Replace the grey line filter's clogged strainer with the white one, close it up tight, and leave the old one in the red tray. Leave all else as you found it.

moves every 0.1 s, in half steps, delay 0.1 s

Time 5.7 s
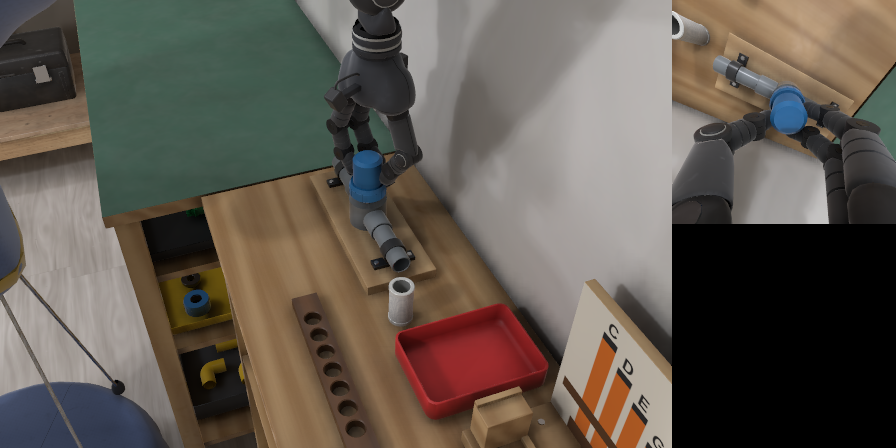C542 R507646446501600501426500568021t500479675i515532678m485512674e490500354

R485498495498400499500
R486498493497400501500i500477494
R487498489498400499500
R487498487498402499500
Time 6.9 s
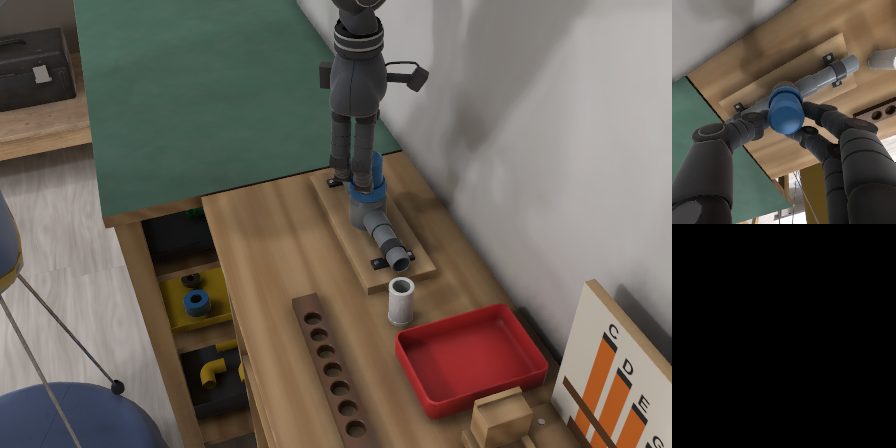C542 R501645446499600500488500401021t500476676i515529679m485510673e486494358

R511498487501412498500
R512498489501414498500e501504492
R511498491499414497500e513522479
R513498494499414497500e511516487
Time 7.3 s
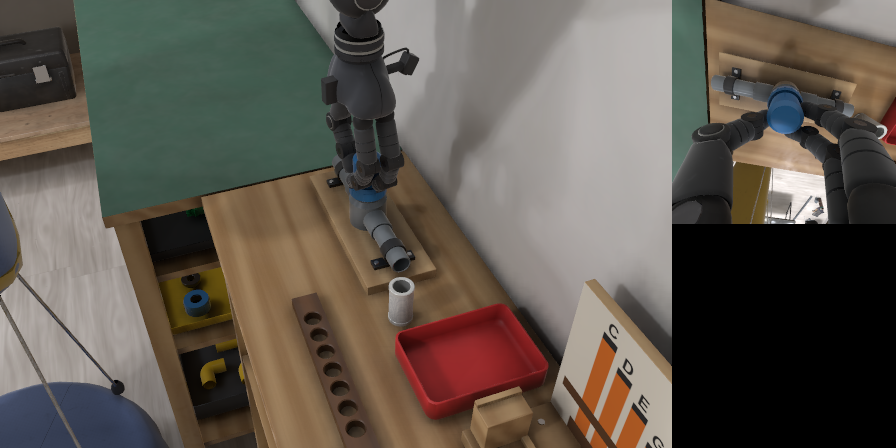C542 R501645444500600500546501411022t500475676i515529678m485510673e484492357

R512498496501412498500
R511498498501410498500
R511498499499412497500e497496508
R510498501499428497500e512520489
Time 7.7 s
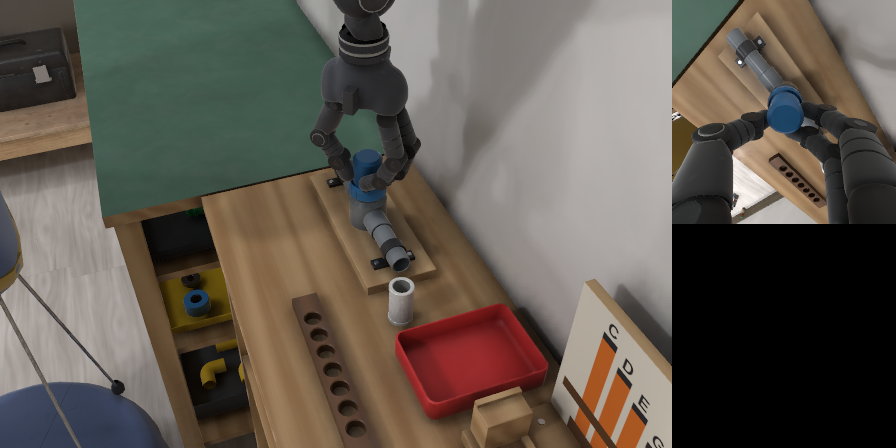C542 R503645442500600500595500468022t500475676i515529678m485510673e484492356

R508498503501448498500e525540471
R505498504501472498500e521534476
hold
hold
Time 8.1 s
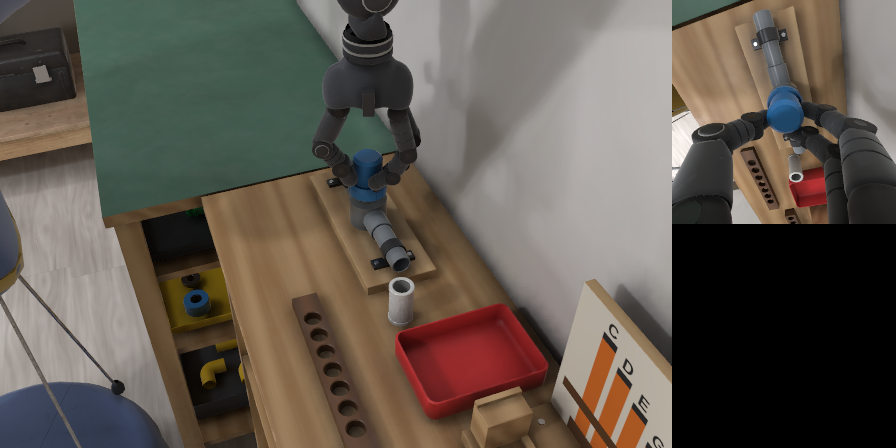C542 R504645442500600500600500500022t500475676i515529679m485511673e487497353

hold
R500498513500508500500t500510497i500490498e513514500
R498498518500514500500t500499500i500499500e520524498
R500498519503522499500t500498500i500501500m500501500e524536487
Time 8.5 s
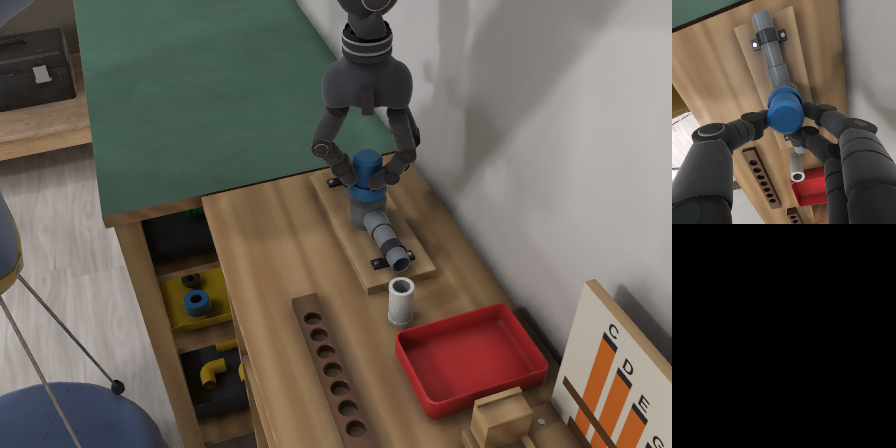C542 R504645442500600499600500497022t500475676i515529679m485511673e488498353

R500498517503534499500t500497500i500502500m500503500e526544479
R499498515501558498500t500498500i500504500m500505501e523538483
R499496515501582498500t500495499i500507499m500515502e514526490
R499498510500594500500t500495499i500504499m500519503e510518489
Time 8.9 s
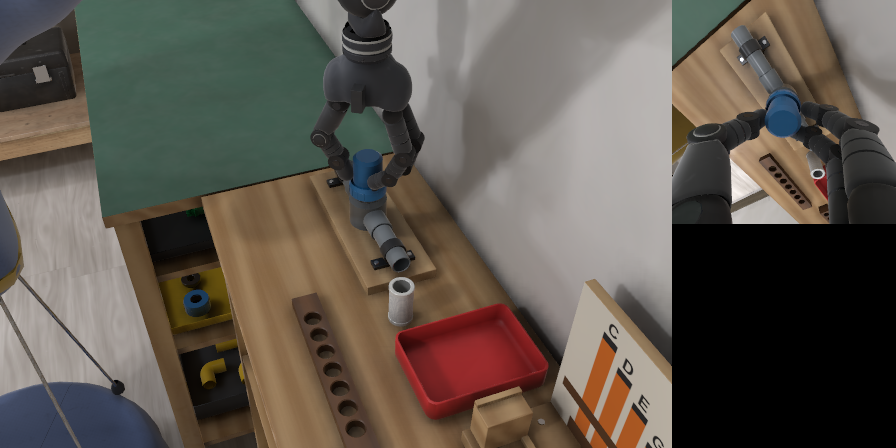C542 R504645443500600499593500464033t500469677i515532679m485516674e492504350

R500498506500598500500t500495500i500501500m500520504e510520489
R499498502500596500500t500498500i500499500m500514503
R498496499500596500500m500504502
R496496499500596500500t500501500m500498500e510518489
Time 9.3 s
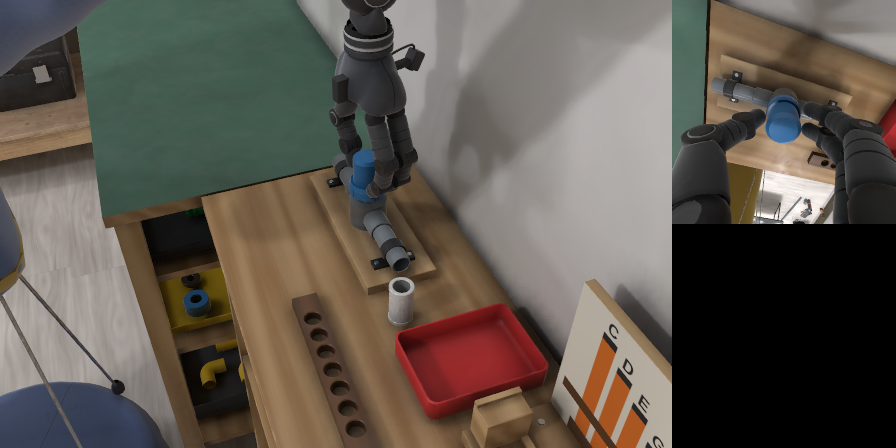C542 R505645445500600500545500411049t500464676i515534678m485537678e494508349

R497498501501596498500
R499498502501596498500i500499500
R497498501500596500500e508520490
R498496499500594500500
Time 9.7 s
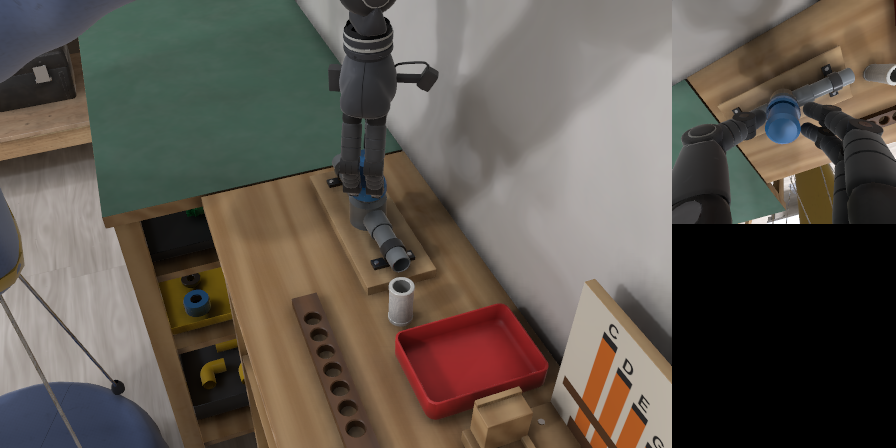C542 R505645445501600500475500403047t500465676i515534678m485534678e495510347

R498498499500596500500
R497496501500596500500e509518492
R498498499500594500500
R499498497500594500500
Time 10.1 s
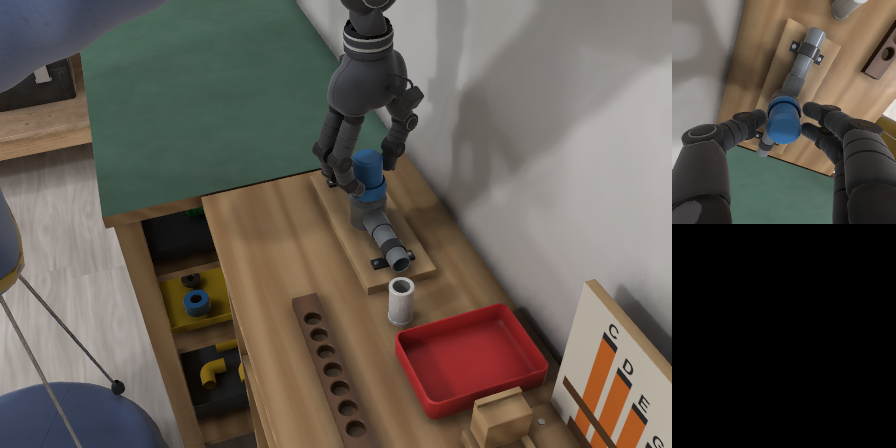C542 R505645445501600500417501444046t500465676i515534678m485534678e496513346

R498498499500596500500e509518492
R497496501499594502500
R497498501499596502500
R496498499500596500500e505518491
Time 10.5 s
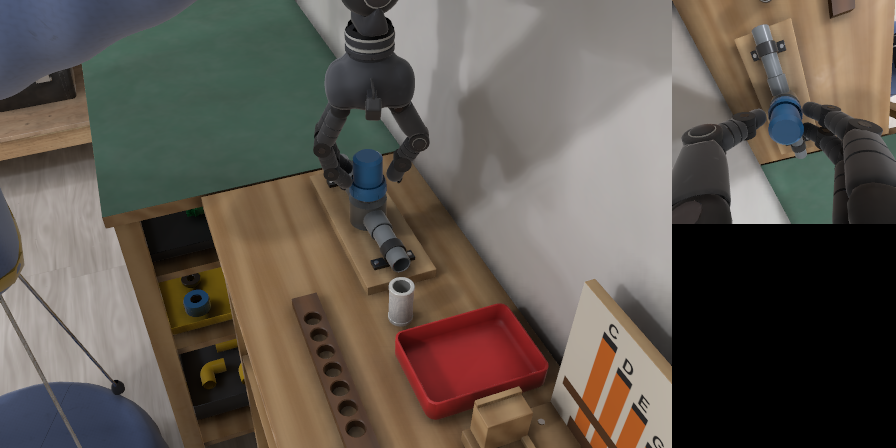C542 R505645444500600500401500513046t500465676i515533678m485534678e497515344

R496496499500594500500
R496496499500594500500e506518489
R497498501500596500500
R497498501500594500500e508518494
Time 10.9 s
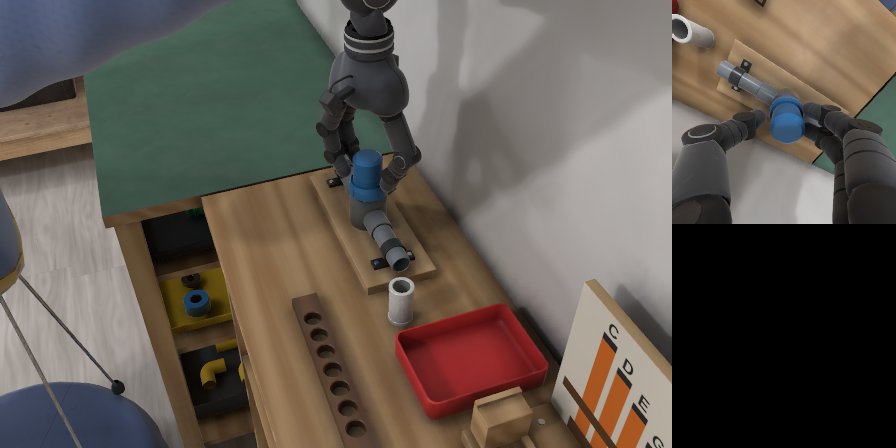C542 R505645444500600500434500575046t500465676i515533678m485534678e498518343

R497496501500594500500
R496498501500594500500
R496498501500594500500e506516496
R496498501500596500500
